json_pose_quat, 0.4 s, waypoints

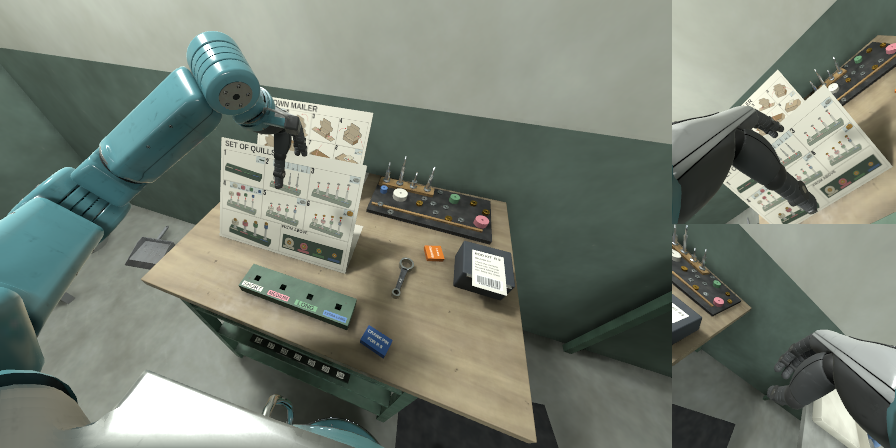R 462 -538 1119, 0 0 -100, 99 -12 0, 22, tips 15 29 124, 24 66 126, 7 65 125. L 516 235 1139, 0 0 -100, -100 0 0, 96, tips 15 12 123, 21 -106 124, 4 -106 125. Base. Head 16 47. Camera 121 22 1436, 65 19 -73, 28 -96 0
{"right": {"position": [0.462, -0.538, 1.119], "rotation": [0.002, 0.748, 0.664, 0.000], "gripper": 0.022, "thumb": [0.015, 0.029, 0.124], "index": [0.024, 0.066, 0.126], "middle": [0.007, 0.065, 0.125]}, "left": {"position": [0.516, 0.235, 1.139], "rotation": [0.000, -0.707, 0.707, 0.000], "gripper": 0.096, "thumb": [0.015, 0.012, 0.123], "index": [0.021, -0.106, 0.124], "middle": [0.004, -0.106, 0.125]}, "base": [0.000, 0.000, 0.000], "head": [0.287, 0.823]}

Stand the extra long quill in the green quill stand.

{"right": {"position": [0.462, -0.537, 1.119], "thumb": [0.015, 0.028, 0.124], "index": [0.024, 0.065, 0.125], "middle": [0.007, 0.066, 0.126]}, "left": {"position": [0.516, 0.236, 1.139]}, "base": [0.004, -0.008, 0.177]}
